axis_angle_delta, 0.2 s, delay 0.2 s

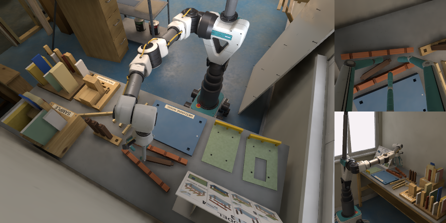R 798 -74 144, 18 -16 -97, -70 -71 -1, 46, tips 0 -29 199, 26 15 200, -26 15 200. Base. Camera 945 200 927, -43 -30 -85, -51 86 -5

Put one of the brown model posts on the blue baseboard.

position: -1.5 0.9 -3.6; rotation: 0.51 0.37 -0.78 20.0; gripper: 4.6; thumb: 0.0 -0.1 0.0; index: 0.0 0.0 0.0; middle: 0.1 0.0 0.0
base: 0.0 0.0 0.0
